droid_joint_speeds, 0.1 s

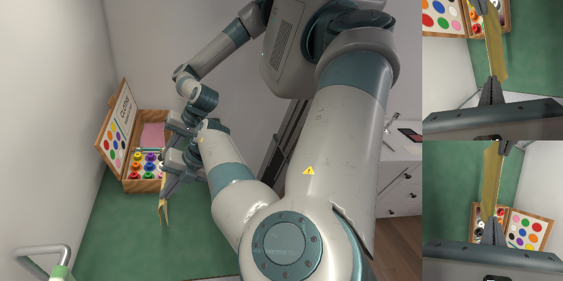R joints 45 4 -84 114 20 -111 1, 457 90 1004, 45 0 -89, 89 1 45, 2. L joints 68 57 -111 138 24 -76 6, 457 266 1004, 45 0 -89, -89 0 -45, 2. Torso joints 938. Camera 429 639 1546, -17 -74 -65, -98 13 12

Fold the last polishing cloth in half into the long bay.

[0.07, 0.23, 0.11, 0.01, 0.09, 0.17, -0.15, 0.98, 0.05, -0.30, 0.11, -0.21, 0.20, -0.07, 0.01, 0.98, 0.000]
